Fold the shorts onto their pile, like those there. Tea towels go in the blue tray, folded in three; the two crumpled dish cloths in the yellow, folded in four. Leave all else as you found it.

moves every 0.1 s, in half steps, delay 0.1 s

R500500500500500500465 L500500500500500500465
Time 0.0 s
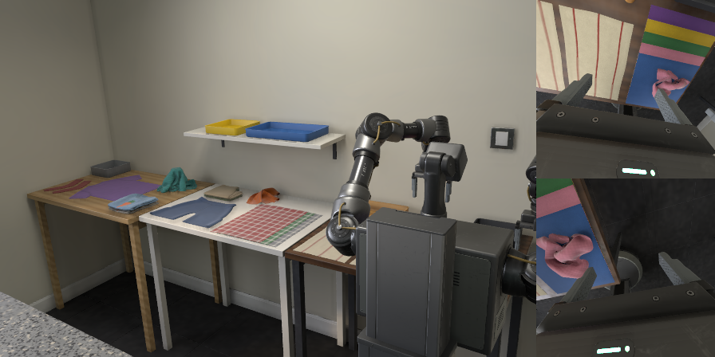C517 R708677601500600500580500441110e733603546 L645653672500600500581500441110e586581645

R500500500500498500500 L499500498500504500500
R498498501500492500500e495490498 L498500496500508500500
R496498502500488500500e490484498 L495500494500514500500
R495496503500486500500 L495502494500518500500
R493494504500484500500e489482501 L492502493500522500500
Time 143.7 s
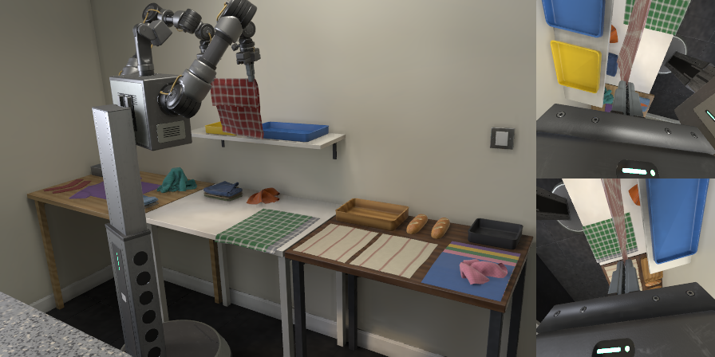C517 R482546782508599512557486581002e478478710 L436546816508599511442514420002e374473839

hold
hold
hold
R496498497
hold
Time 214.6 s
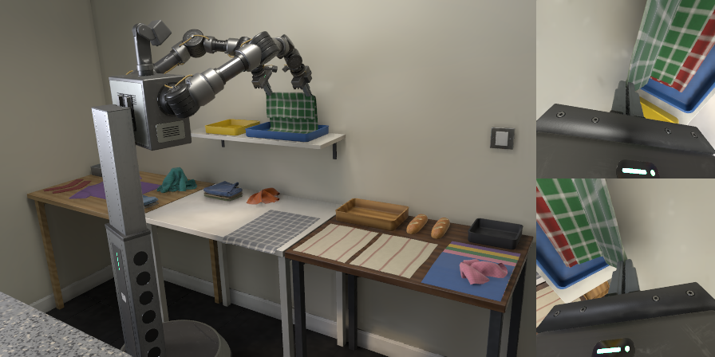C517 R548571826534581548546441566002e498512735 L502571858534581549454559434002e418505831

R509514513504500498500 L509514513
R509514513504500498500 L510516511504500498500
R510516511504500498500 L508516512504500498500
R508516512503500496500 L508516512
R509516513503500496500 L508516512503500496500
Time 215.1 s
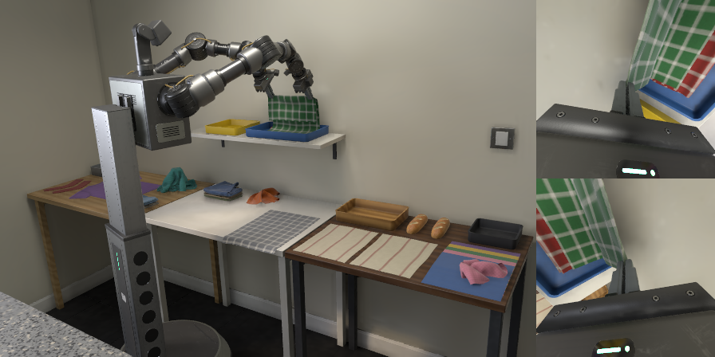C517 R550575829535579550546439565002e499516737 L504575861535579551455561435002e420509831

R509516513503500496500 L509518513503500496500e505520511
R510518511504500498500 L509518513504500498500e503520510
R508516512504500498500 L508516512504500498500
R506518508 L506516508
R503520505502500499500 L504520504
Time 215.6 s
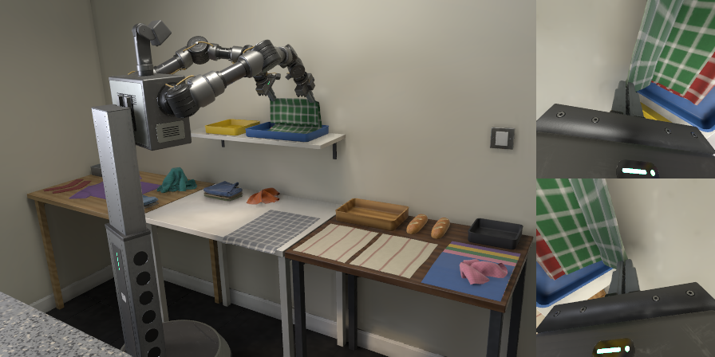C517 R552579832537577552544436563002e499520739 L506579864536577552456564437002e422513833

R502520504 L502520504
R501518502 L501518502e504520512
R501516502 L499516503e503520514
hold
hold
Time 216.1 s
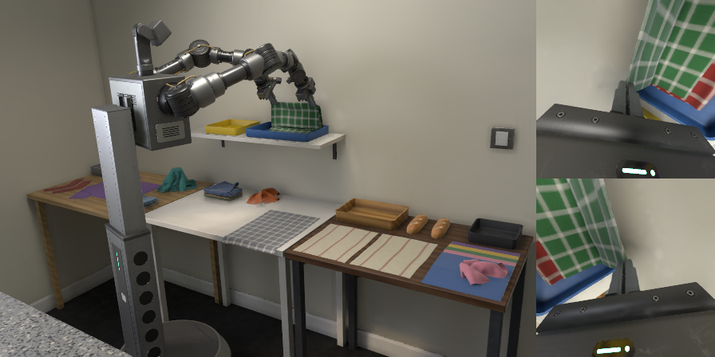C517 R553584833537577553544436563002e500523740 L507584865536577553456564437002e423517835

L499500498
hold
hold
hold
hold
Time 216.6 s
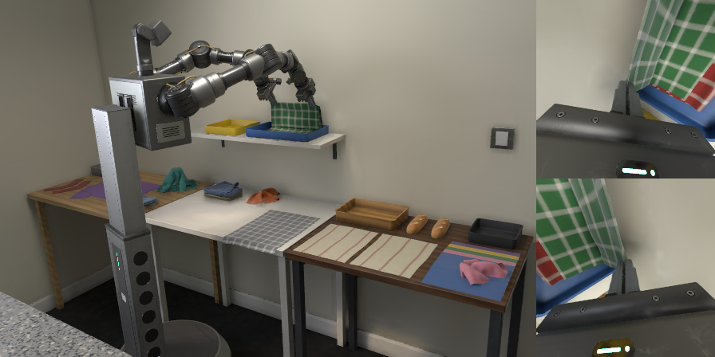C517 R553584833537577553544436563002e500523740 L507584865536577553456564437002e423517835

L501500502
hold
hold
hold
hold
hold
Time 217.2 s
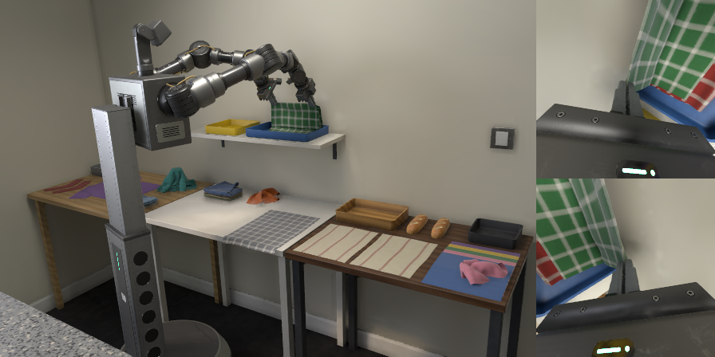C517 R553584833537577553544436563002e500523740 L507584865536577553456564437002e423518835

hold
hold
hold
hold
hold
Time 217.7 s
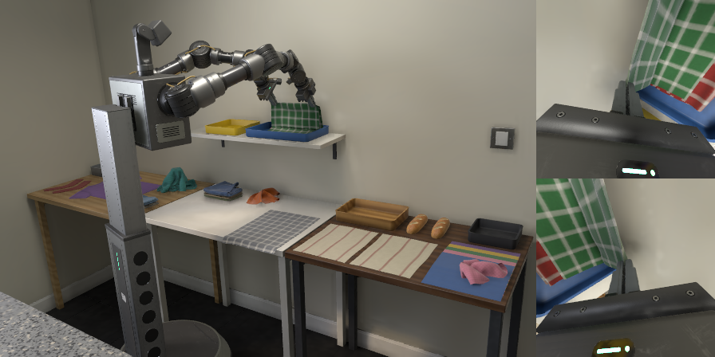C517 R553584833537577553544436563002e500523740 L507584865536577553456564437002e423518835

R503498505504500498500 L504498504504500498500
R505498511504500496500 L506496508504502496500e504508507
R508498512506500495500 L509496509506502495500e501512511
R508498512506500495500 L507498510506500495500e497512513
R504504507 L504504507
